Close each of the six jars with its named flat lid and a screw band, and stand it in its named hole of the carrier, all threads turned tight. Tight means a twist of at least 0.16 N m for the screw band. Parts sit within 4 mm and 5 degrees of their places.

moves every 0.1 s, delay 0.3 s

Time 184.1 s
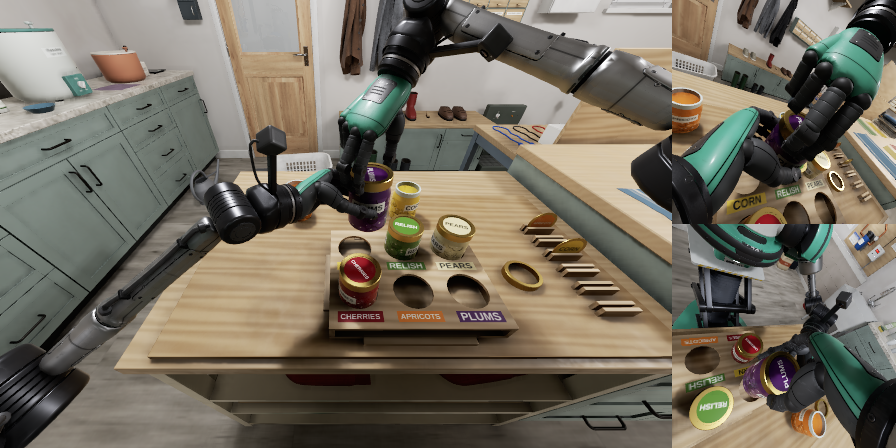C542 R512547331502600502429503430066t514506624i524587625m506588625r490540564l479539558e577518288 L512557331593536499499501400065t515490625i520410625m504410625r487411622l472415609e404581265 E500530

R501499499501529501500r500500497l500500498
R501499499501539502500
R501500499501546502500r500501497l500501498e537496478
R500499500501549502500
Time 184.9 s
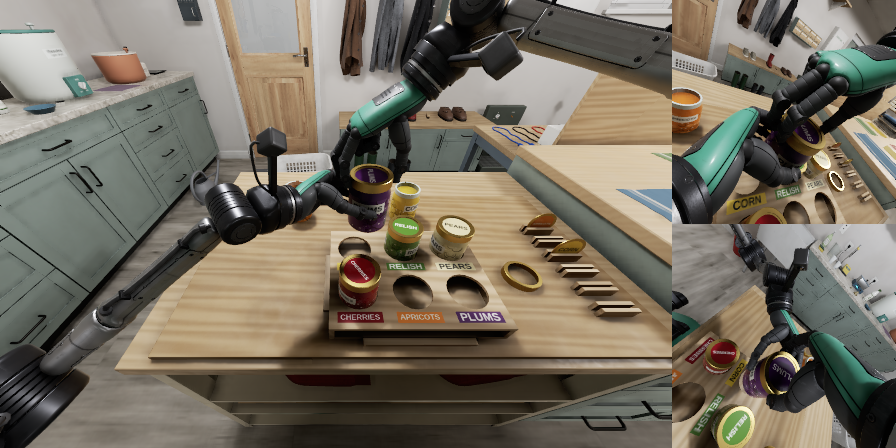C542 R512548331502600502400502506066t515506624i524586625m507587625r490541558l479540553e594516278 L512558331593536499499501400065t515490625i520410625m504410625r487411622l472415609e403581265 E500530

R499498499501551503500r500502499l500501499e496473488
R499499499501551502500
R499498500501551502500e478468498
R498498500502551502500
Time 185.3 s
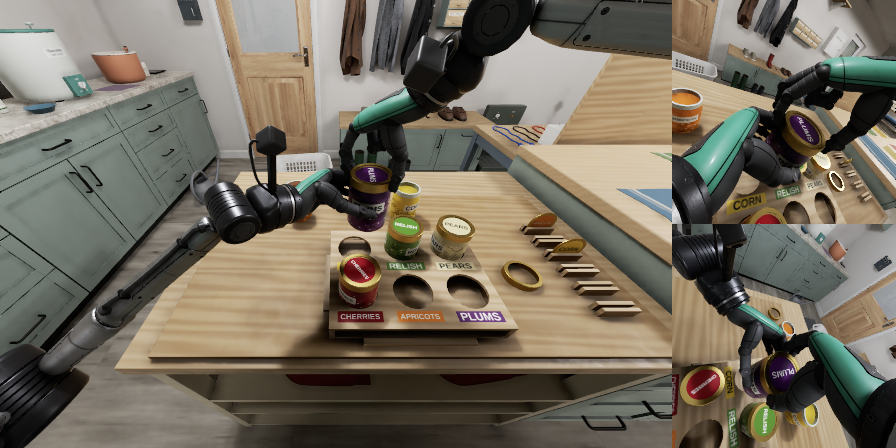C542 R512548331502600502429501570066t515506624i524586625m507587625r490541556l478541552e600507269 L512558331593536499499501400065t515490625i520410625m504410625r487411622l472415609e403581265 E500530

R498498500502551501500e462471507
R499499500501551501500
R499499500501551501500e452479510
R499499500501551501500
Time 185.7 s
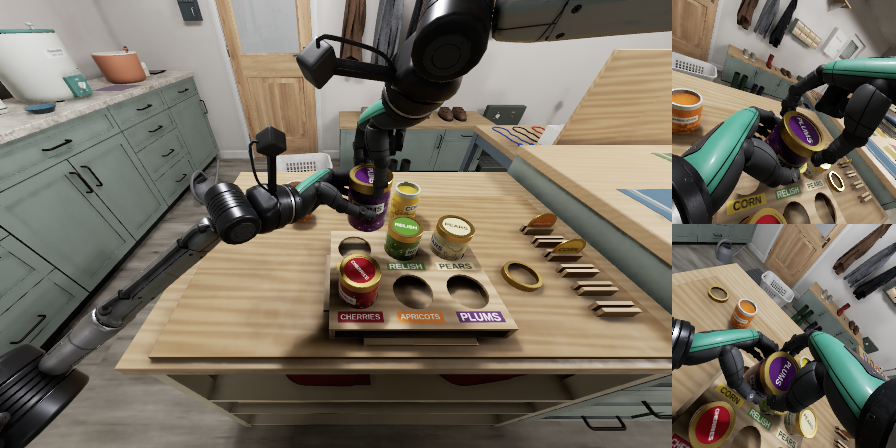C542 R512548331501600502493498600066t514506624i524586625m507587625r490543556l478542551e593495268 L512558331593536500499501400065t514490625i520411625m504410625r487411622l472415609e403581265 E500530

R500498500501552501500
R500498500501551501500e453496511
R500499499501549501500
R500499498500546501500
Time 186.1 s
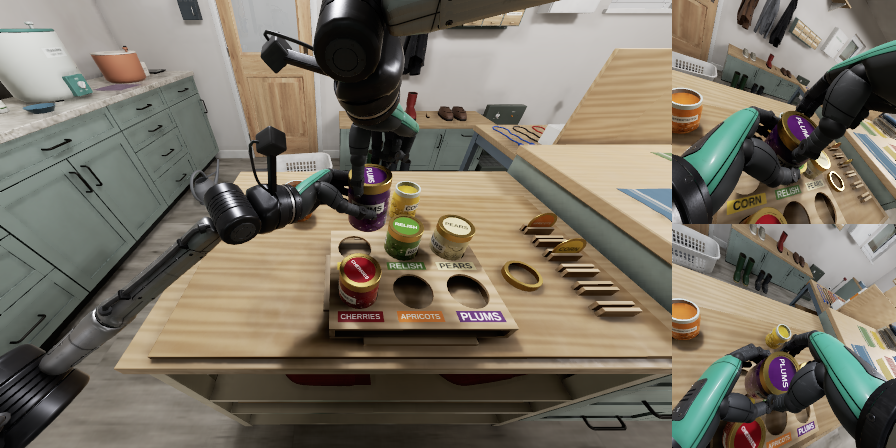C542 R512548331501600502561498579066t514506624i524586625m507587625r490543556l478542551e575487272 L512557331593536500499501400065t514490625i520411625m504410625r487411622l472415609e404581265 E500530

R500499498500536500500
R500499499500525500500t506516500m499492499
R500499499500513500500
Rt509516500
